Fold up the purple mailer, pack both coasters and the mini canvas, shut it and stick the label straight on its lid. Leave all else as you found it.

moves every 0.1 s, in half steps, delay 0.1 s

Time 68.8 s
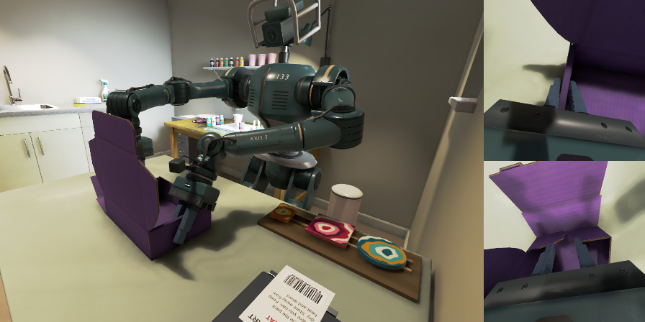C518 R427569396499600498566502575039e441509469 L467580353468581450427513567017e557520378

L491538489
L491532489
L491530489
hold
hold
hold
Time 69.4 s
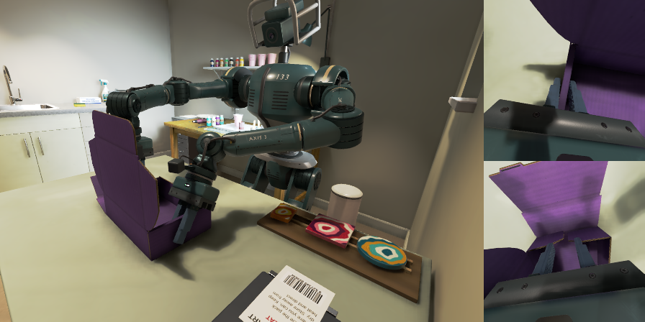C518 R427569396499600498566502575039e441509469 L467579353469581450427513567017e557520378

R494498504503482505519e488484511
R489468509502460518500
R478460508501436530500
R476472509497420539500
R472490508498412544500
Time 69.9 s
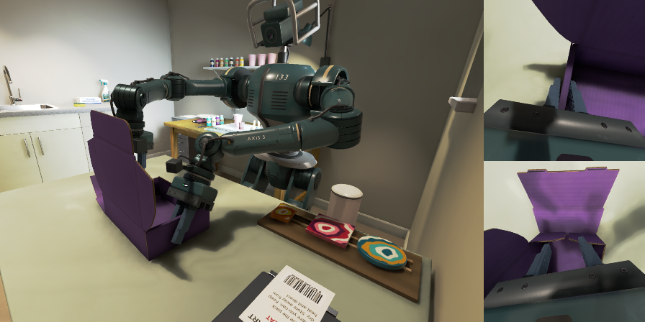C518 R425563397487599497544508590057e437504473 L466579353469581450427513567017e556520378

R472494508498410544500e461472552
R475496506498410544500
R475496506498410544500
R469496511498412544500
R461496523497418539500
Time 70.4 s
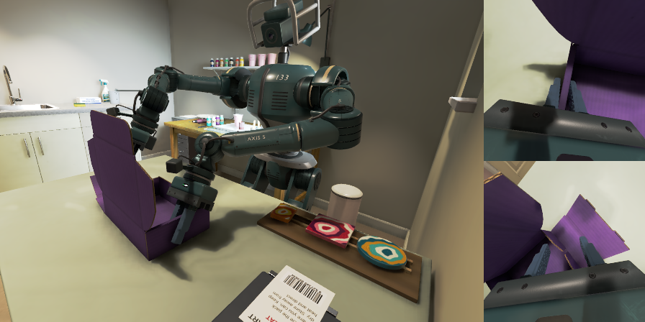C518 R419560400460587472459511591058e427498487 L466579353469581450427513567017e556520378

R441500543498448525500e464490589
R424502563
R415504571
R418512569
R436542552
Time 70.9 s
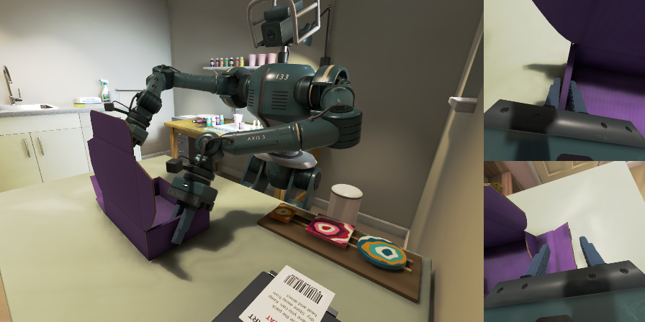C518 R401559415458579455427500568058e417497514 L466579353469581450427513567017e556520378

R464566526
R513530481
R552476446500500500500
R563454437492498491500e508480456
R555470449487500483500e505488479
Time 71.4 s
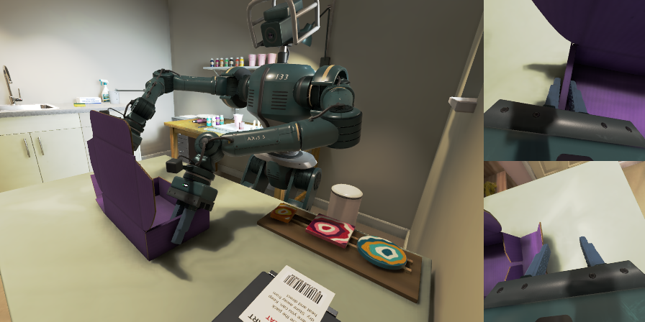C518 R402562414459578454427502568058e418498511 L466579353469581450427513567017e556520378

R545482454482500479500e503500486
R546490452482500477500
R548500451480500477500
R548512451479500476500
R548524453479498476500
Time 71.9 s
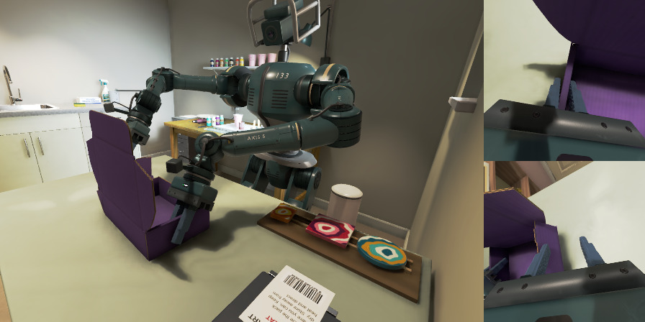C518 R413558404472577442429524566058e418499508 L466579353469581450427513567017e556519379

R542530457482498479500
R527528469490500486500
R511520479499500496500
R513514475505500504500
R522516465509500510500
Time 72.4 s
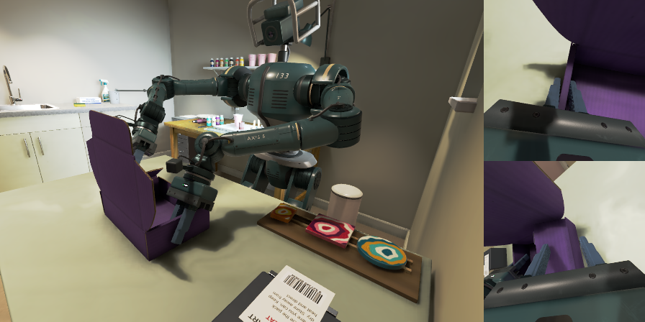C518 R423563395483571432434543561058e419506504 L466579353469581450427513567017e556519379

R520524465517500518500
R514530471523498525500
R504536480526500528500
R498538489526500528492e532490441 Le504518501
R489536494525500527500
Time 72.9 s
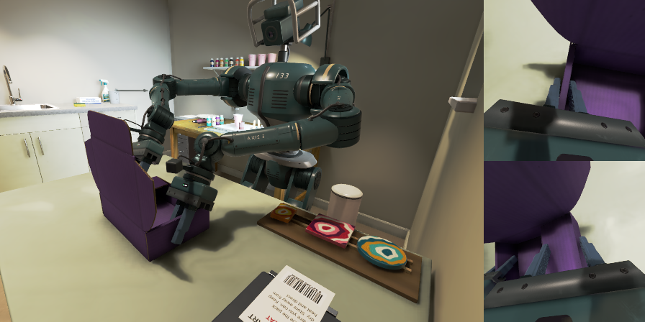C518 R427569388469578445428518567057e427505487 L466579353469581450427513567017e556519378

R486536497522500522487
R481538500517500518500
R482536504515500513488
R479526506515500513500
R482518502515500513490
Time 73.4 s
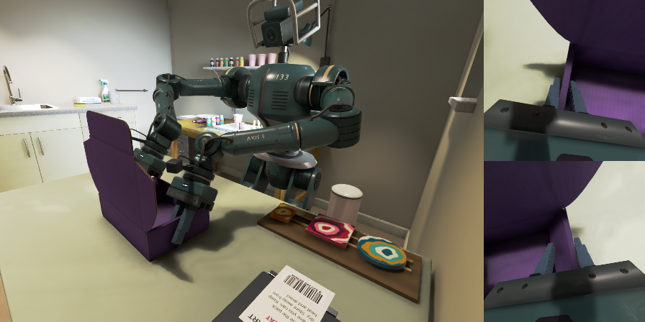C518 R423575389455579458427494568030e431505480 L466579353470581450426513566017e556519378

R485512501509500510470
R485512501
R487514502
L497532495492500506500
R492518499
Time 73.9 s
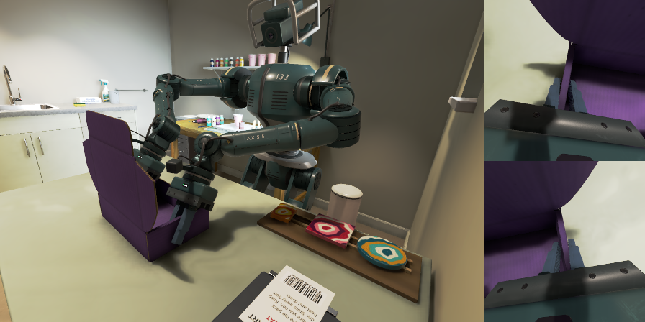C518 R422575390454578457425493566013e430505481 L466579352470581449426514566017e556519378

R496520499
R496532499
R494546498
R494556498
R494566500510506508508
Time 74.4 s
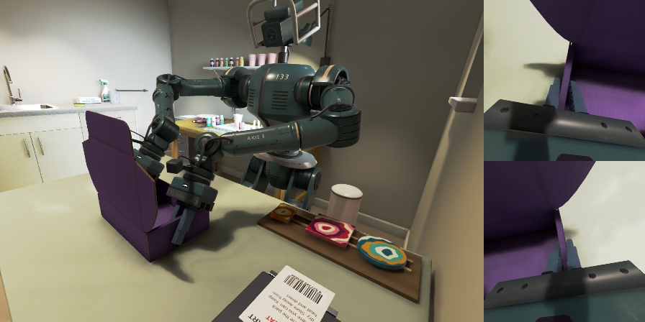C518 R421575390454578458425492566010e431506481 L466579352470581450426513566017e555520378

R494572500
R496572499511506506510
R496570499508504503504
R492550493
hold
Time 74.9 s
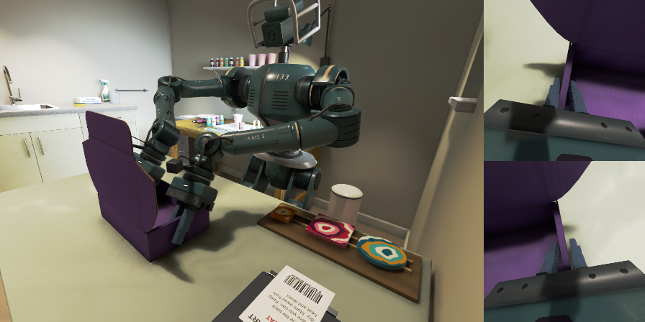C518 R422579391454580463426488566020e432507479 L466579352470581450426513566017e555520379

hold
R491538490
R491532490
hold
R491532490
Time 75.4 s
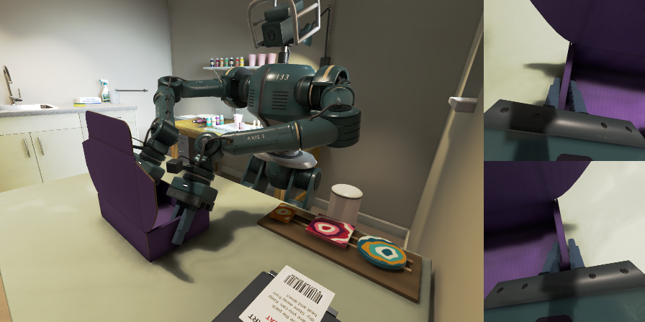C518 R422579391454581464426487566017e432507479 L466579352470581450426513566017e556520378

hold
hold
R491524490493504508491 L497522495492500506491
R492516493 L497514497
R492514497 L497512503
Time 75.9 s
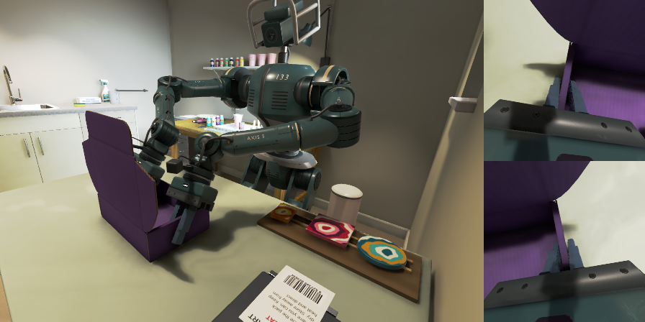C518 R422579391454581464426487566014e432507479 L466579352470581450425513565016e556520378

R492514506 L494512511
R490514518 L494514523
R490516530499500510494 L492516535490504499494
R490518537 L493516540
R492518535503500509515 L495518539491504497515
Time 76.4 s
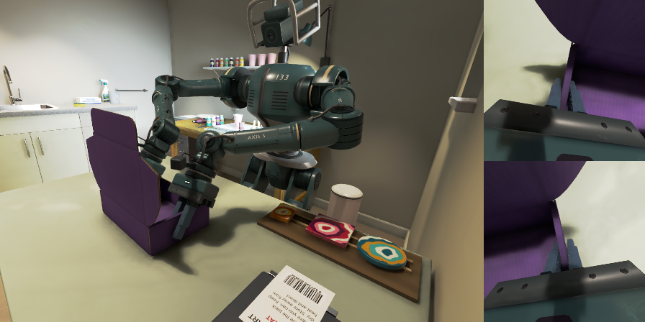C518 R421578395454580461426490567013e429506483 L466579357468580449424510565013e557520378

R493518527e496496507 L495518532
R494518519 L496518524
R496518511 L498518512
R497510508496502505500 L499510508495500503500
R505472510490500499500 L504474512501498509500
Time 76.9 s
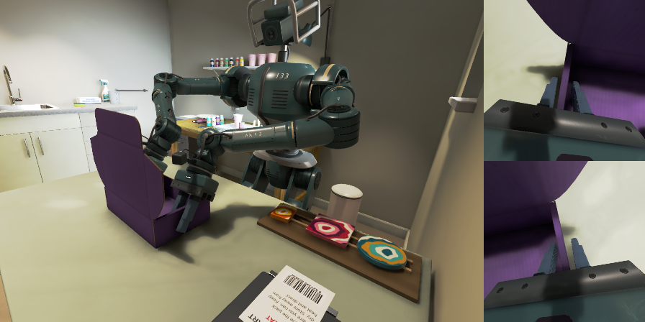C518 R421578401453580463427487567028e427504487 L465579362468580449426513566028e555520379

R511426516482500490518 L512432521508492515540
R510390520475514481500 L528406522511476518540
R508390526472532471500 L544414525516458516540
R501408523470550464500e483472549 L552442522520442509540
R492422523470560463500e490478537 L554464520522432503540
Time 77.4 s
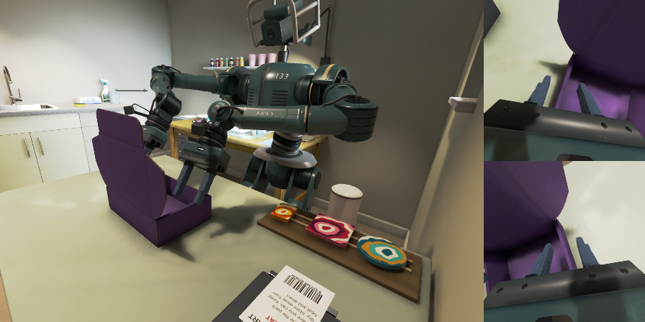C518 R423555406460580454443517580046e421495501 L474560369472582451410495544061e562514376

R492428523472564463500e492484529 L556472523523428501540
R492434523474560466500e495482526 L554474522520432503540
R495460515484538478500e497492516 L535486514513456500500
R498486506e498500506
hold
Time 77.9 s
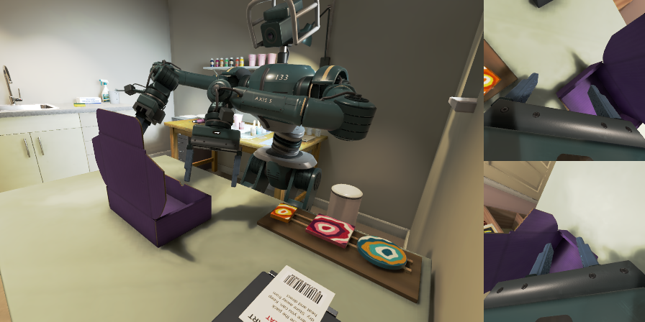C518 R422541411461581456484542590046e419492506 L484555373492588454400491499102e560514376

L500504500500500500500
hold
L500500500
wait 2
R502500501 L502500501
L503498503
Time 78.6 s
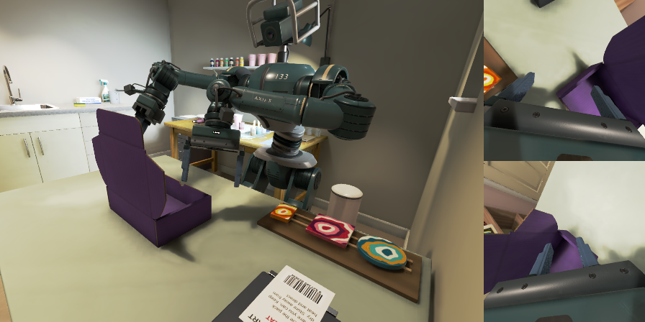C518 R422542411461581456484541590046e419492506 L484555373493589454400491499110e560514376

R502500501
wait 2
R500500500
B500497500
B500490500
B500482500
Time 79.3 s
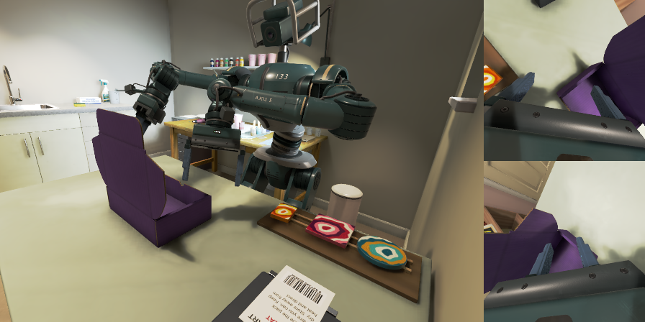C518 R422542411461581456484541590046e419492506 L484555373493589454400491499110e560513376

B500476500
B500475500
B500478500
B500486500
hold
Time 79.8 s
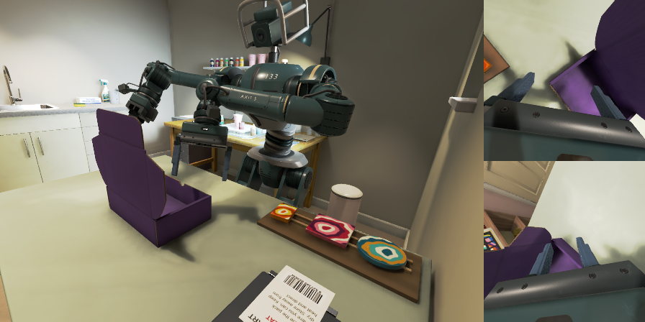C518 R412542419461581456484541590046e410492515 L475555381493588454400491499110e550513385

hold
hold
hold
hold
hold
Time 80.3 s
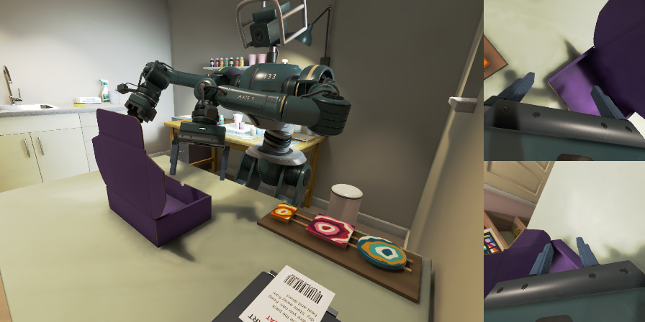C518 R412542419461581456484541590046e410492515 L475555381493589454400491499110e550513384

hold
R497482497494512494500 L551504492504484499500
R491466495490524486500 L603508482510468501500
R490456492489528484500 L630512478512460502500
R492458493489528484500 L629512480512460502500
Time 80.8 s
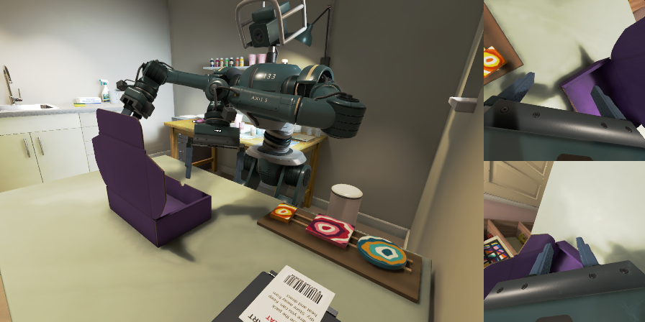C518 R411537419461581456497546589046e410492515 L488556379498590457402491484110e559514383

R490458492487528483500 L627512481513460500500
R490458492487528483500 L625510481513460500500
R490458492486528485500 L627512480513460500500
R490458492486528485500 L625512481513460500500
R490460492489528484500 L625510481511460499500
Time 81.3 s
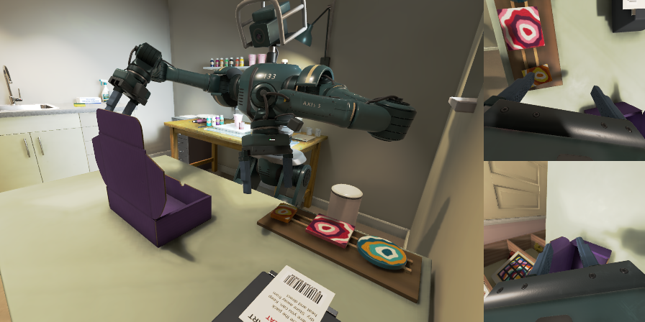C518 R408526417462581456526555579046e411489513 L522559373511595470414494449110e587515384

R490458492489528484500 L624510483511462499500
R490458492487528483500 L625510481513462500500
R489460494488526485500e506482496 L613508483512464502500
R493476496492516491500 L571504490506476500500
L527502496
